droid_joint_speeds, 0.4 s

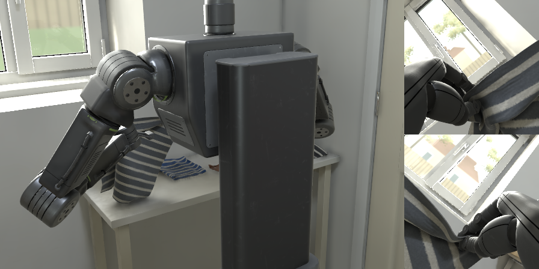R joints 19 48 -50 127 -42 -48 83, 520 -129 1071, 80 17 -57, 56 12 82, 0, tips 13 34 105, 20 41 105, 4 41 106, -11 39 102, -23 40 92. L joints 17 34 -50 125 -43 -52 72, 520 77 1070, 81 -14 -57, -57 9 -82, 0, tips 13 -40 102, 18 -49 106, 3 -46 104, -11 -42 102, -23 -44 92. Torso joints 825. Base. Camera -725 533 1420, 82 -50 -29, -53 -85 -3

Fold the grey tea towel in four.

[0.00, 0.00, 0.00, 0.00, 0.00, 0.01, 0.01, 1.00, 0.000, 0.000, 0.000, 0.000, 0.000, 0.000, 0.000, 0.000, 0.000, 0.000, 0.000, 0.000, 0.000, 0.000, 0.000, 0.00, 0.00, 0.00, 0.00, 0.00, 0.00, 0.00, 1.00, 0.000, 0.000, 0.000, 0.000, 0.000, 0.000, 0.000, 0.000, 0.000, 0.000, 0.000, 0.000, 0.000, 0.000, 0.000, 0.000, 0.000, 0.002, 0.000]
